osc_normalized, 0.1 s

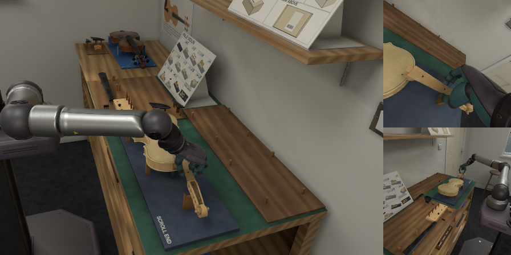R 503 -456 140, 1 11 -99, 100 -4 0, 20, tips 15 27 124, 24 62 125, 6 63 126, -10 43 56, -22 42 51. Base. Camera 169 -1175 775, 36 78 -52, 92 -37 8

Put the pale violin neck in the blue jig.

[0.003, 0.001, -0.012, 0.000, 0.000, 0.000, 0.88, 0.000, 0.000, 0.000, 0.000, 0.000, 0.000, 0.000, 0.000, 0.000, 0.000, 0.000, 0.000, 0.000, 0.000, 0.000, 0.000, 0.000, 0.000]
